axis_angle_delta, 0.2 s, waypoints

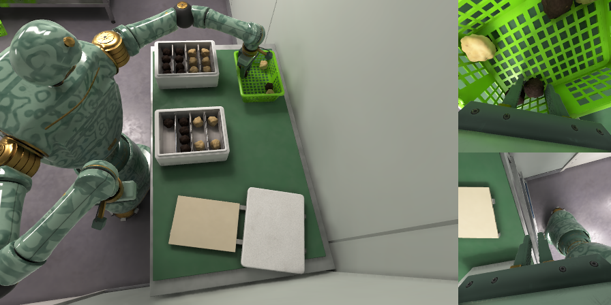R 427 -205 159, 1 0 -100, -87 -50 -1, 14. L 548 546 40, 0 -1 -100, -17 -99 1, 45. Base. Camera 720 -266 921, -8 41 -91, 92 38 9

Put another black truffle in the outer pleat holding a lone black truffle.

right position: 0.0 0.0 -0.1; rotation: 0.72 -0.69 0.03 0.5
left position: 0.0 0.0 0.1; rotation: 0.50 -0.78 0.37 0.1; gripper: 3.8
base: 0.0 0.0 0.0
